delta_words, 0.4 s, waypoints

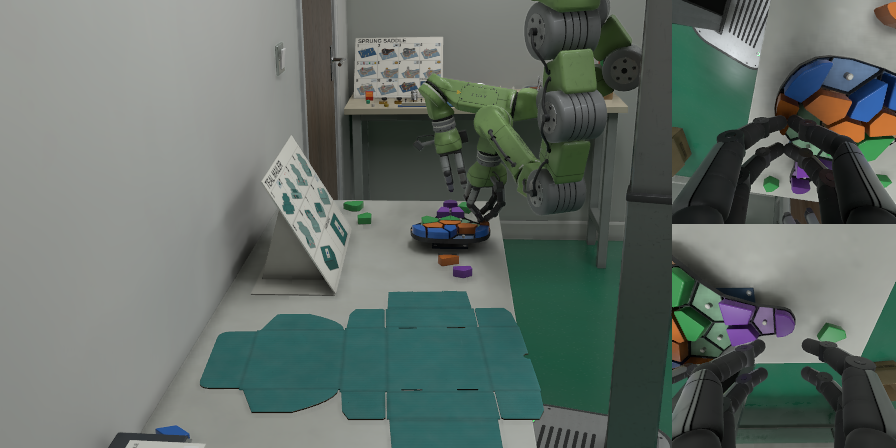R 303 653 2142, 22 97 -2, 11 0 99, 40, tips 19 -28 147, 18 28 147, -18 28 147, -18 -28 147. L 347 690 1987, -4 97 23, -99 0 -15, 0, tips 19 11 147, 18 -5 144, -18 -6 147, -18 7 147. Base. Camera 769, -1 34 94, 100 3 0

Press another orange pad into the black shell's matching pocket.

R right 0t500500500i500500500m500500500r500500500 L down 18 near 4 tipaway 0t500489495i500510496m500515492r500485492 B500500500
